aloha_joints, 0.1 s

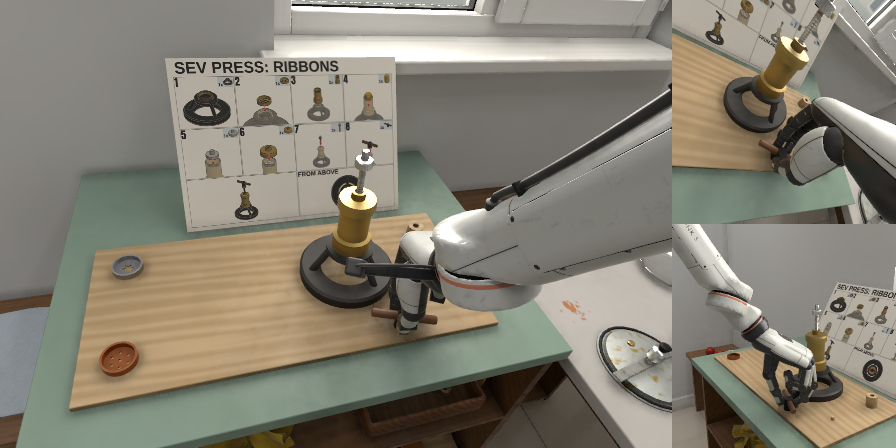R joints 13 30 118 -104 15 114, 630 -161 41, -1 0 -100, 83 -56 -1, 14, tips 22 47 176, 34 81 178, 9 82 178, -14 57 90, -30 56 80. Torso joints 531. Camera 343 163 559, 64 -40 -65, -46 -88 10
[0.228, 0.516, 2.061, -1.822, 0.256, 1.990, 0.10, 0.022, 0.047, 0.176, 0.034, 0.081, 0.178, 0.009, 0.082, 0.178, -0.014, 0.057, 0.090, -0.030, 0.056, 0.080, 0.531]

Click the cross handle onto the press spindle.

[0.228, 0.513, 2.062, -1.815, 0.255, 1.983, 0.00, 0.023, 0.067, 0.170, 0.031, 0.072, 0.175, 0.008, 0.070, 0.173, -0.014, 0.058, 0.085, -0.029, 0.057, 0.078, 0.531]
